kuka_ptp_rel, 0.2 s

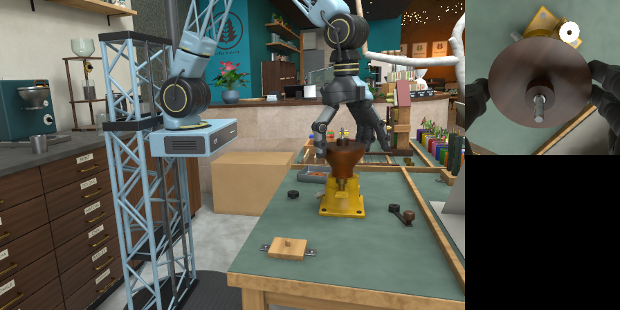R joints 9 20 -14 118 8 42 -61, 575 -199 166, 0 0 -100, 84 54 0, 107, tips 0 -70 176, 30 57 178, 0 61 178, -30 98 176. Torso joints 480. Camera 544 -1109 349, -28 94 -21, 96 27 -6

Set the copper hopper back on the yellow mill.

PTP_REL {A1 -0.10, A2 -0.55, A3 -0.10, A4 -0.19, A5 -0.23, A6 0.70, A7 0.19}
GRIP(119.9)
SET_thumb({thumb_x 0.0, thumb_y -5.0, thumb_z 0.0})
SET_index({index_x 0.0, index_y 9.6, index_z 0.0})
SET_middle({middle_x 0.0, middle_y 6.7, middle_z 0.0})
SET_ring({ring_x 0.0, ring_y 12.2, ring_z -7.1})
